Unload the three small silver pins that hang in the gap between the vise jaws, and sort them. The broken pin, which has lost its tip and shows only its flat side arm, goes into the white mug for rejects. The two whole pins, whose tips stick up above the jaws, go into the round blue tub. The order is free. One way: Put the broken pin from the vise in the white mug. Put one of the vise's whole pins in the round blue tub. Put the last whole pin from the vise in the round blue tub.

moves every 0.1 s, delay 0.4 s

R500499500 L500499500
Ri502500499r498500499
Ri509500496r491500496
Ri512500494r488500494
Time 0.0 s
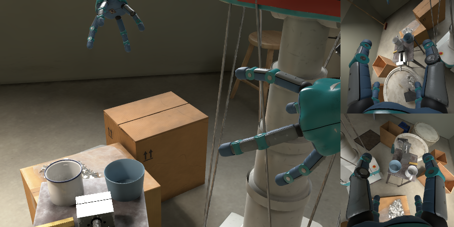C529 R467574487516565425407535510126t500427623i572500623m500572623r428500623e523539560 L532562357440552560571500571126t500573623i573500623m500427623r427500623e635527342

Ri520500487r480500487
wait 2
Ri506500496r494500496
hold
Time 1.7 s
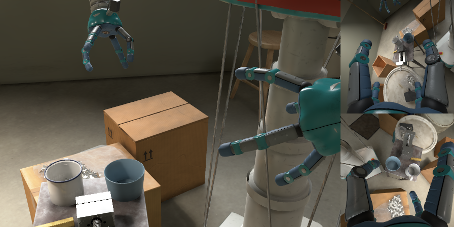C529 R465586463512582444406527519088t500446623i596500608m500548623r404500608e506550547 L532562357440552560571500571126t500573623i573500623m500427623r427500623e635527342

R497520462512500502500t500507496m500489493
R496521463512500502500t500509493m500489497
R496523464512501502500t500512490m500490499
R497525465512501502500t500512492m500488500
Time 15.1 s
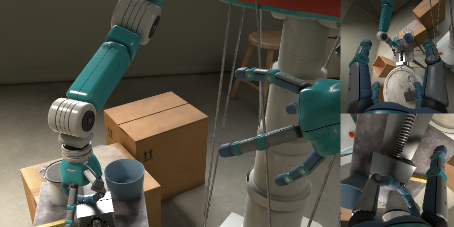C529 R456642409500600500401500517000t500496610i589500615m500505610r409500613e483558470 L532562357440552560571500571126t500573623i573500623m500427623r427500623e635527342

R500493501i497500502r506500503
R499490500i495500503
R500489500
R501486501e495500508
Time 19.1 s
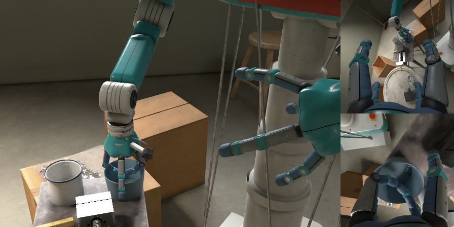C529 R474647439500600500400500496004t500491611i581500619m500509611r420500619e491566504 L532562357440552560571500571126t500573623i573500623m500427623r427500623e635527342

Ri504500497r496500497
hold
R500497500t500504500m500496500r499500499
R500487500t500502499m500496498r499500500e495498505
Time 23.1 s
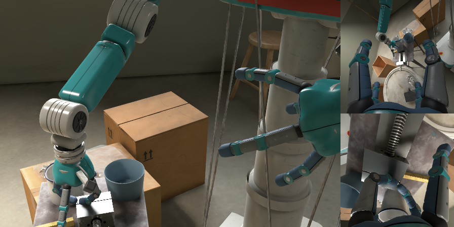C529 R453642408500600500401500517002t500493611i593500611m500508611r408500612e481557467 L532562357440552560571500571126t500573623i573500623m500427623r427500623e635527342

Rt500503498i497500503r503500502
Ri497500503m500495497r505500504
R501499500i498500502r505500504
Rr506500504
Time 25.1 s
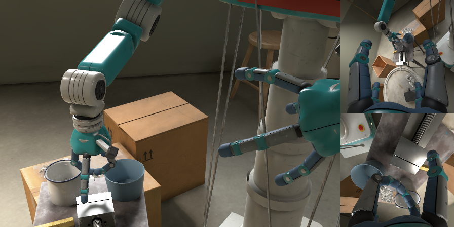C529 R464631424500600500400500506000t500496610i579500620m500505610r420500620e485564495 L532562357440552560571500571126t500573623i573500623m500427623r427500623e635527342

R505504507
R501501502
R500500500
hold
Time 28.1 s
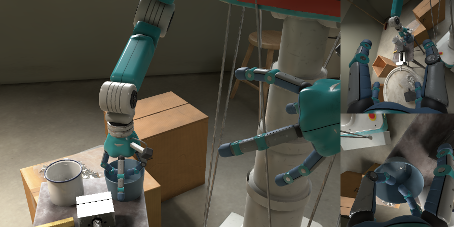C529 R474647439500600500400500496012t500487611i596500609m500513611r404500609e492566504 L532562357440552560571500571126t500573623i573500623m500427623r427500623e635527342

R501477501t500486500m500514500
R501470501498500501500
R501468502496500503500
R503469504492500506500
R504471506489500508500
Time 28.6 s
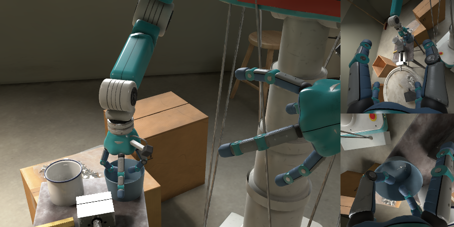C529 R474644439500600500400500496020t500483611i596500608m500516611r404500609e491565505 L532562357440552560571500571126t500573623i573500623m500427623r427500623e635527342

R507472509488500509500
R508474511488500510500
R509476511488500510500
R508479510489500509500
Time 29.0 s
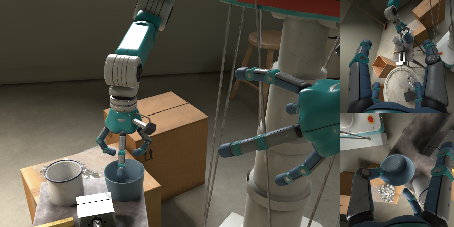C529 R475629440492599489400492497040t500473611i596500609m500526611r404500609e492563517 L532562357440552560571500571126t500573623i573500623m500427623r427500623e635527342

R505486506493500505500
hold
hold
hold
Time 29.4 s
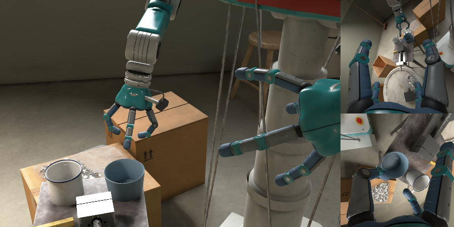C529 R478619444479594472403478499040t500473611i596500609m500527611r404500609e499560531 L532562357440552560571500571126t500573623i573500623m500427623r427500623e635527342

hold
hold
hold
hold
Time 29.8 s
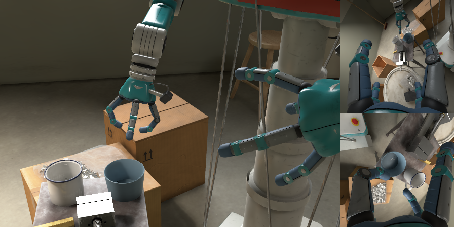C529 R478618445478593470403477500040t500473611i596500609m500527611r404500609e500559533 L532562357440552560571500571126t500573623i573500623m500427623r427500623e635527342

hold
hold
hold
hold
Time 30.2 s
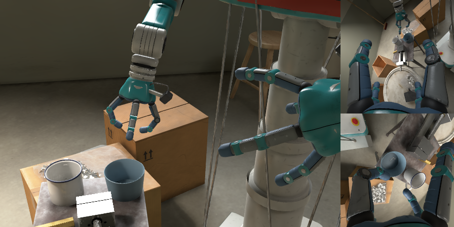C529 R479618445478593470403477500040t500473611i596500609m500527611r404500609e500559532 L532562357440552560571500571126t500573623i573500623m500427623r427500623e635527342

hold
hold
hold
hold
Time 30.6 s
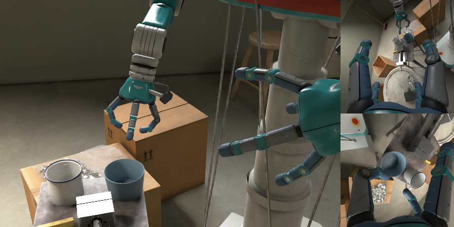C529 R479618445478593470403477500040t500473611i596500609m500527611r404500609e500559532 L532562357440552560571500571126t500573623i573500623m500427623r427500623e635527342

done
